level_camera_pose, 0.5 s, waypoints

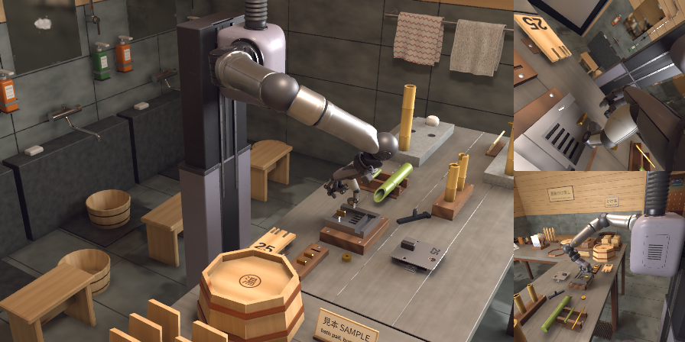R 220 788 1412, 0 100 0, -83 0 56, 19, tips 14 17 91, 14 62 91, 5 37 62, -8 34 55. Base. Camera 874, 0 44 90, 100 0 0
R555697603500600500417500556019t500500500i500500500m500500500r500500500 B500500500

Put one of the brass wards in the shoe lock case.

R555705603500600500418500557019m500500499
